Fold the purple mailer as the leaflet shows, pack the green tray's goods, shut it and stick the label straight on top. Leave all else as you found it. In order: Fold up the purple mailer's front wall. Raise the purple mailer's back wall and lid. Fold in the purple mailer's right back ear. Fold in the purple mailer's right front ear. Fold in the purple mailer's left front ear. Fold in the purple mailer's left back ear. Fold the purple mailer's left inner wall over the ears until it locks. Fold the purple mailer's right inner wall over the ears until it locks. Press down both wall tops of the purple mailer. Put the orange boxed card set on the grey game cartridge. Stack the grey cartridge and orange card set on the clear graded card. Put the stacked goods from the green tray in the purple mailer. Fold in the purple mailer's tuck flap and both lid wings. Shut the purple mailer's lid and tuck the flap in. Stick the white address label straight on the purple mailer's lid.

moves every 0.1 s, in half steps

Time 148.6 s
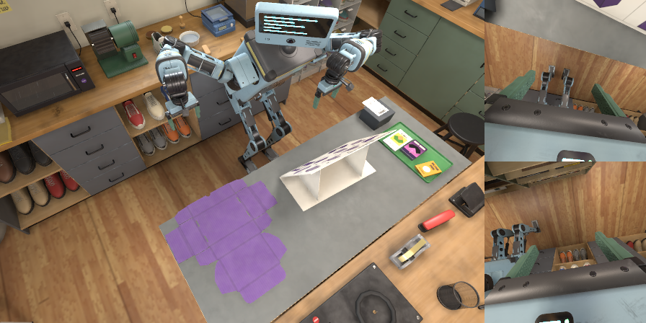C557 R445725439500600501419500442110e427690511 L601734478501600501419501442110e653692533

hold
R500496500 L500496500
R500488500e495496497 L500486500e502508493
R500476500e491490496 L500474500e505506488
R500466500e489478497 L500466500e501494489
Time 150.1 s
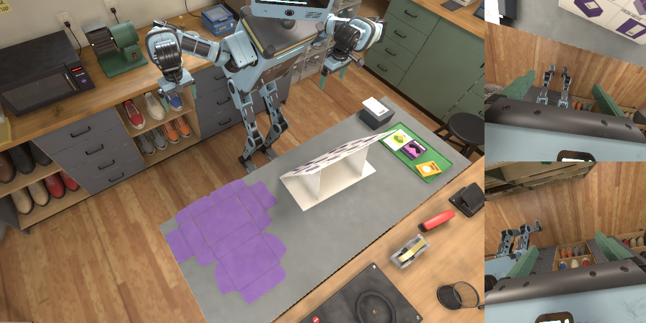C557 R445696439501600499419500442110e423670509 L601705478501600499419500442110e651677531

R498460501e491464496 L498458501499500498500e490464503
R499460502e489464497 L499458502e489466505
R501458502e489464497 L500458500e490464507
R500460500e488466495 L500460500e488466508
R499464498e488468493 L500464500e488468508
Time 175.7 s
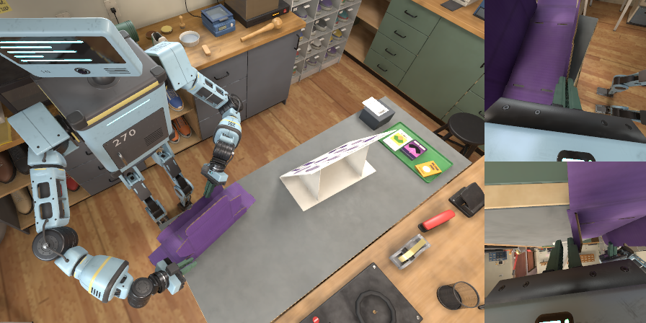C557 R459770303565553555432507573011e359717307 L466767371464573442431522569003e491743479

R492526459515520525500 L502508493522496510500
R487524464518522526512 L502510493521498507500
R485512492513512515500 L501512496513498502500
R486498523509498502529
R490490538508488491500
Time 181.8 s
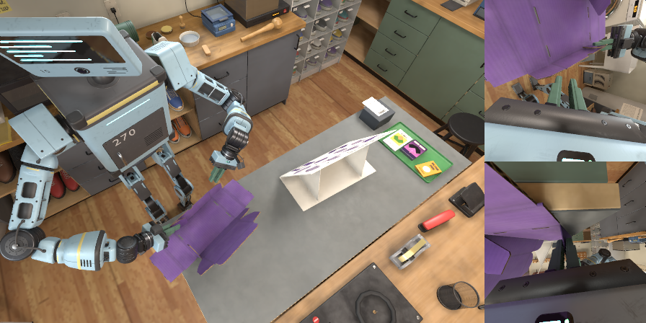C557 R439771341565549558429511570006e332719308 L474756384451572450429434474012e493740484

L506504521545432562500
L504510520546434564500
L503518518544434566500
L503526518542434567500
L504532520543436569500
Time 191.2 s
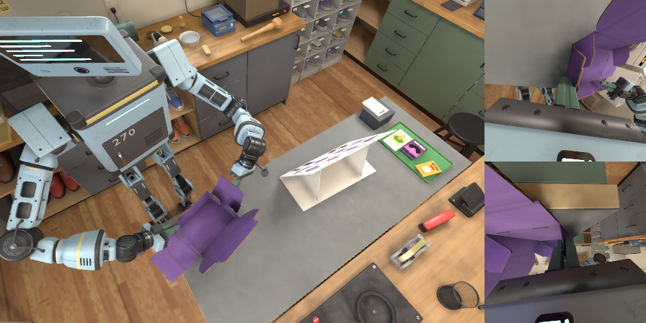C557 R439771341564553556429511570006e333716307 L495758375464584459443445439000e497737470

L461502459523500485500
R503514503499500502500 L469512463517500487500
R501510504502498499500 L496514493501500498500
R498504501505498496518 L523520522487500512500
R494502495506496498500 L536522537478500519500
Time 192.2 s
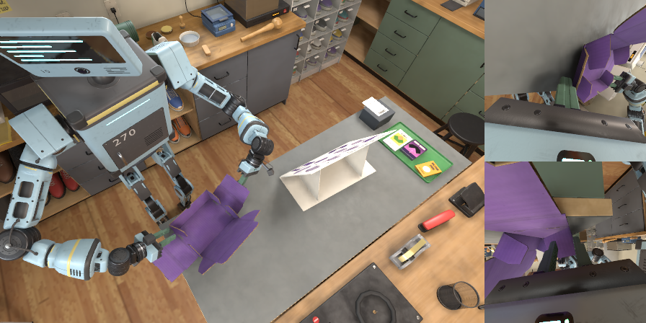C557 R434769331562549562425513565031e329717308 L500767381455574450450433446000e495740477

R491472455469464480500 L500502500
R505472474445446470520
R512472484434436465500e539474483
R513472488430432466510e539470483
R513474488432430466500e537472485
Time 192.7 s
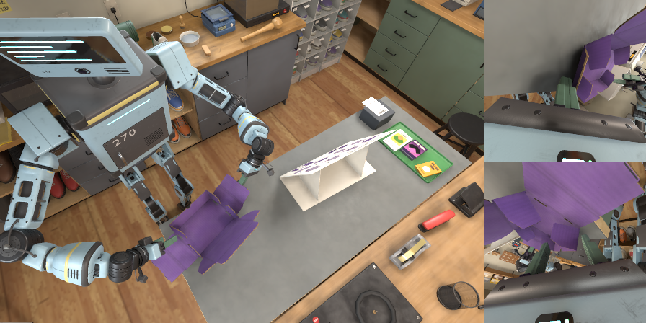C557 R435761324544568559417556499062e336711304 L500767381455574451450433445000e495740477

R514474490434428467510
R514478492439424470500
R517478493445420474508
R518484497448418480500
R518486499452414485509
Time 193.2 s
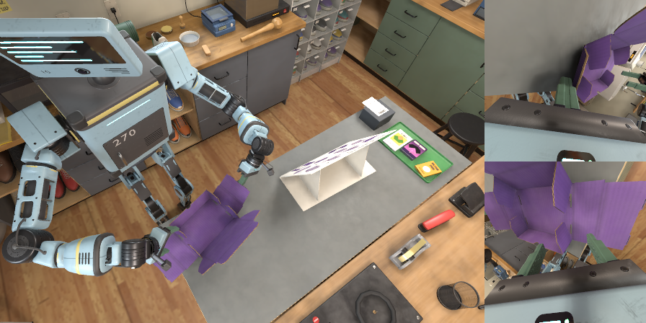C557 R439756322525587543465549420087e348705302 L500767381455574451450433445000e495740477

R521488500454410491500e573470502
R521490502455406494508e576466505
R522492504458406498500e574470510
R523494506458406500509e568474512
R522492504456406498500e560472512
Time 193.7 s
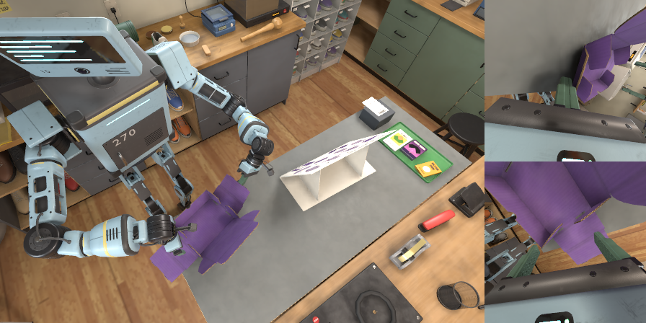C557 R445753323503598519539516410106e367698303 L500767381455574451450433445000e495740477

R520492505460412499500e547474511
R513494502475446499500
R504498501492480500500
hold
hold
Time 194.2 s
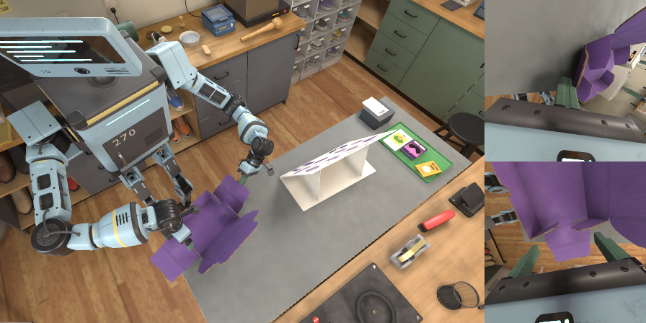C557 R448752323500600500574500433106e374694305 L500767381455574451450433445000e495740477

hold
hold
hold
R498502501
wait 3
R513528502496506495497
R524552505493510492500
R520550505494506493500
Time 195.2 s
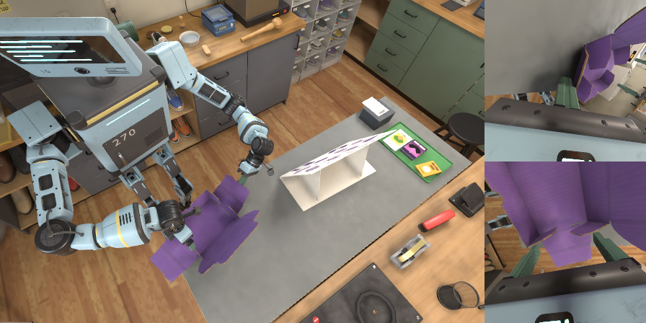C557 R449757324502600499572498431103e375697306 L500767381455574451450433445000e495740477

R508532500497502497488 L498494499
R498520501 L486472494503498497500
R495512504499500498488 L476450488507496494511
R491514505 L471446477513496488500
R493514504498500501489 L468454468522498481527
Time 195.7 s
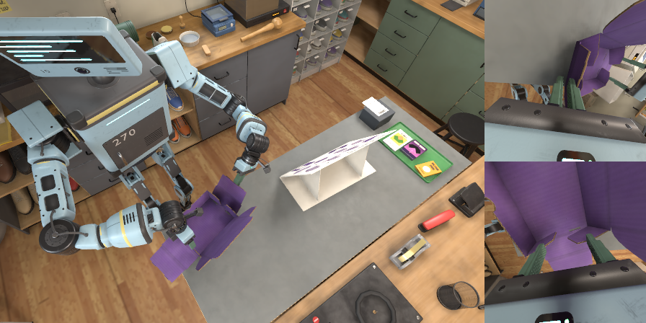C557 R451762324505600496570494429078e375699306 L496758378460579454448439441011e497737474

R491516505501500502500 L466466462525500480500
R493516504502500501489 L465480460522500483524
R491518505503500503500 L465498458515500487500
R493516504504500505500 L464512456507502494511
R493516504 L468526461
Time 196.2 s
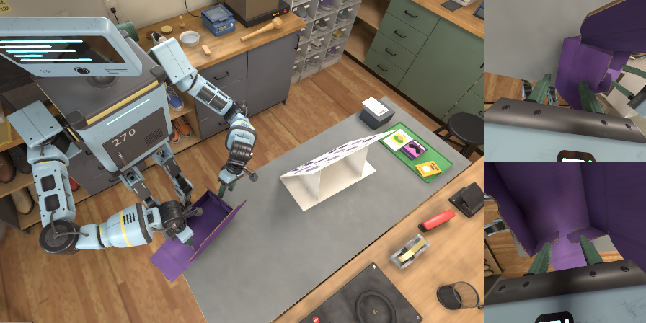C557 R450764325504600497570495429054e375700306 L487754369472590468441457432054e498734457

L473536466502500499500
L478542473508500493500
L483544478516500485497
L490544486530500475500
L496540495537500470500
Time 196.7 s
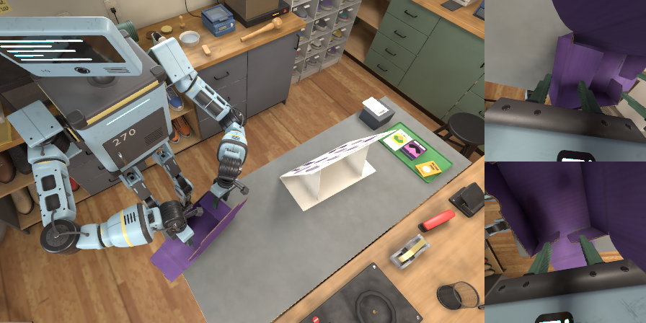C557 R450764326503600498570496429054e375700306 L482765362482596480437473428051e495734447

L497526497525500480500
L500514500510500491500
hold
hold
hold
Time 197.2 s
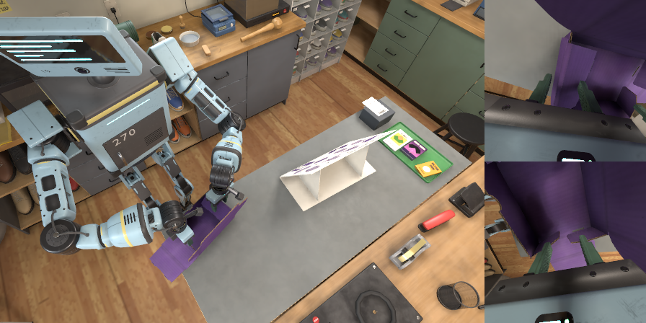C557 R450764326503600498570496429054e375700306 L481768361491599489435486426052e494733441

hold
hold
hold
hold
hold
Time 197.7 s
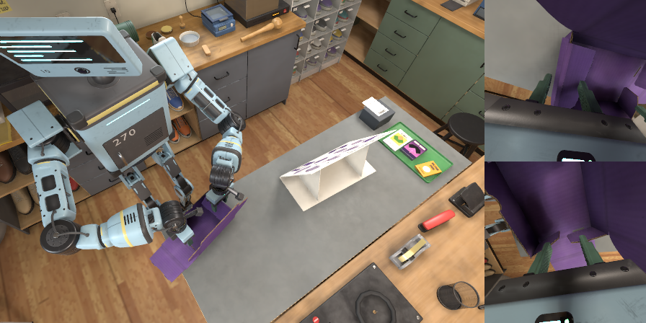C557 R450764326503600498570496429054e375700306 L481768361492599490435487425052e494733441

hold
hold
hold
hold
hold
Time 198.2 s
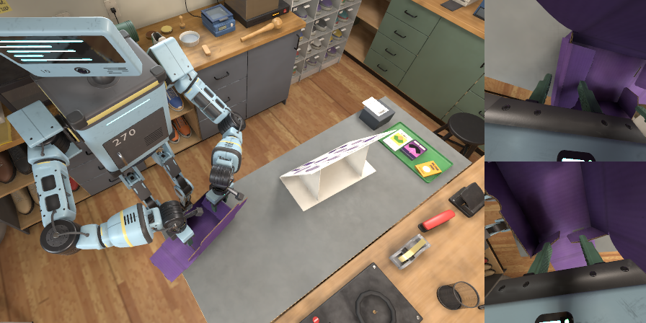C557 R450764326503600498570497429054e375700306 L481768361492599490435487425052e494733441

hold
R492518500504498505497
R490520501504498507494
R490520503505500509500
R490520503507500508500
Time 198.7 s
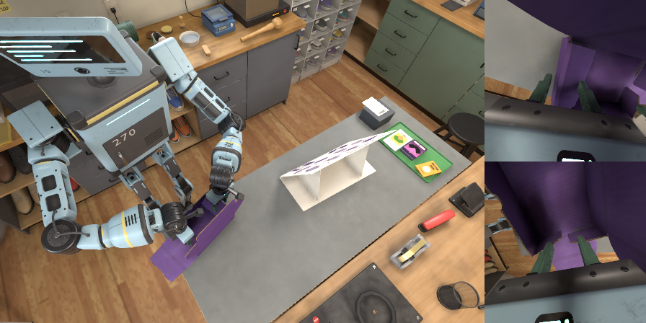C557 R449764326500600500570500429047e376701307 L481768362492599490435487425052e494733441

hold
hold
hold
L502526501512500492500
L506546505520500484492
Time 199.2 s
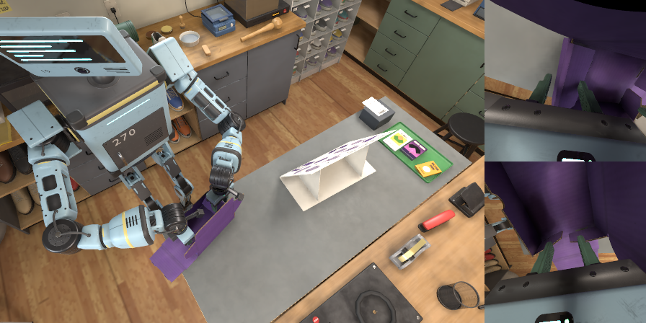C557 R449764326498600502570503429047e376701307 L482770362494600493434491425052e493733440

L509536508515500487500
L509512510
L509502508
hold
hold
